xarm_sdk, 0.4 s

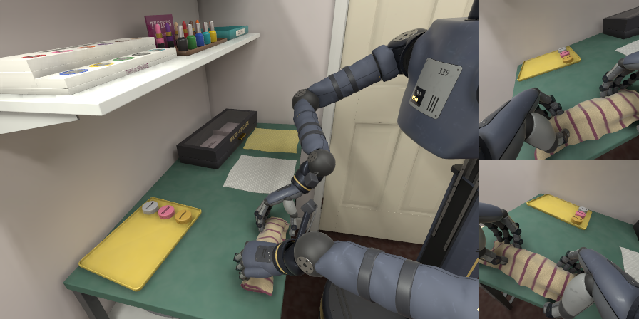R 481 97 488, 6 37 -93, 97 -24 -3, 70, tips 15 4 124, 21 89 126, 4 90 125, -12 90 122, -27 90 109. L 526 211 490, -1 -37 -93, -97 23 -8, 28, tips 15 -28 124, 22 -66 125, 4 -76 124, -12 -67 121, -28 -69 110. Base. Camera 524 623 1021, 8 -86 -50, -100 -6 -6
right.set_servo_cartesian([480.7, 97.2, 488.1, -178.3, -21.8, 75.6])
right.set_gripper_position(623)
right.move_thumb(15.1, 4.3, 124.1)
right.move_index(21.2, 89.3, 125.6)
right.move_middle(3.7, 90.0, 125.1)
right.move_ring(-12.4, 89.9, 121.9)
right.move_little(-27.3, 90.3, 108.8)
left.set_servo_cartesian([526.4, 210.8, 490.1, -175.2, -21.1, -105.3])
left.set_gripper_position(251)
left.move_thumb(15.4, -27.8, 123.6)
left.move_index(21.6, -65.8, 125.0)
left.move_middle(4.0, -76.5, 124.4)
left.move_ring(-12.4, -66.9, 121.3)
left.move_little(-27.8, -69.2, 109.5)
base.move(0.0, 0.0, 0.0)

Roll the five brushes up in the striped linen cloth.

right.set_servo_cartesian([484.6, 96.6, 498.5, -162.6, -20.8, 69.8])
right.move_thumb(15.1, 3.6, 124.3)
right.move_index(21.1, 89.5, 125.6)
right.move_middle(3.7, 89.7, 125.1)
right.move_little(-26.9, 91.8, 108.1)
left.set_servo_cartesian([526.2, 211.2, 486.9, -175.6, -21.0, -105.1])
left.set_gripper_position(118)
left.move_thumb(15.5, -32.5, 122.6)
left.move_index(21.3, -61.5, 124.1)
left.move_middle(3.9, -76.4, 124.3)
left.move_ring(-12.4, -67.4, 121.3)
left.move_little(-27.6, -69.5, 109.5)
